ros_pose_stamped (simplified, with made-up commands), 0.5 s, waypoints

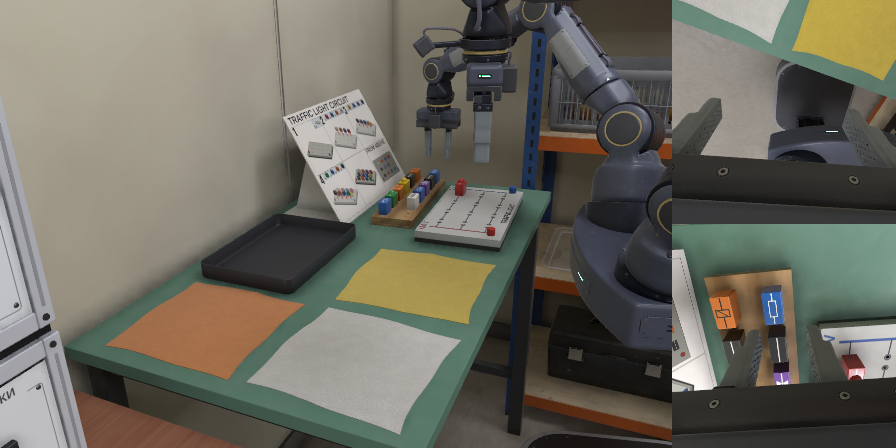R 466 -524 111, 0 0 -100, -98 20 0, 40. L 369 210 323, 0 0 -100, 0 -100 0, 110. Base. Camera 390 1112 550, 21 -91 -37, -98 -20 -4
right_pose: {position: {x: 0.4661, y: -0.5239, z: 0.1114}, orientation: {x: -0.634, y: 0.773, z: 0.001, w: 0.002}}
right_gripper: {position: 0.0397}
left_pose: {position: {x: 0.3690, y: 0.2100, z: 0.3226}, orientation: {x: -1.000, y: 0.000, z: 0.001, w: 0.001}}
left_gripper: {position: 0.1100}
base: {forward: 0.0000, left: 0.0000, turn_left: 0.000}

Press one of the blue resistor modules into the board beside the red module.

right_pose: {position: {x: 0.4746, y: -0.5380, z: 0.0490}, orientation: {x: -0.635, y: 0.773, z: -0.001, w: 0.001}}
left_pose: {position: {x: 0.3690, y: 0.2097, z: 0.3226}, orientation: {x: -1.000, y: 0.000, z: 0.001, w: 0.001}}
base: {forward: -0.0001, left: 0.0000, turn_left: 0.000}
